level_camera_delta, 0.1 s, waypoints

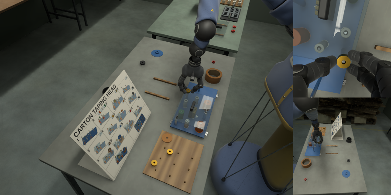R 241 802 825, 1 100 0, -97 1 26, 20, tips 0 -22 176, 15 20 179, -15 21 179. Base. Camera 903, 0 73 69, 100 0 0

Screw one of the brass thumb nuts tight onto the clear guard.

R501500500500512500485t500502500i500498498m500498499 B500500500
